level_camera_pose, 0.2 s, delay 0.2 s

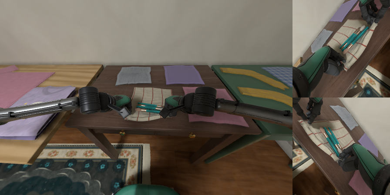R 99 388 266, 1 100 0, -31 0 95, 0, tips 16 45 121, 22 57 126, 4 55 124, -12 51 122, -28 53 109. L -107 390 279, 1 100 2, -43 2 -90, 0, tips 13 -42 120, 25 -56 127, 3 -56 126, -12 -57 122, -29 -59 110. Base. Head 3 32. Camera 1197, -2 71 70, 100 3 0
R525597317501600500469500595000t500500500i500500500m500500500r500500500l500500500 L473598320501600502457502410000t500500500i500500500m500500500r500500500l500500500 B500500500 E500500

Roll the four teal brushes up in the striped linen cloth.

Rt502518491i498484494m501495498r500501500 L474599319501600502457502410038t499523502i500479502m500484500r500484500l501484499
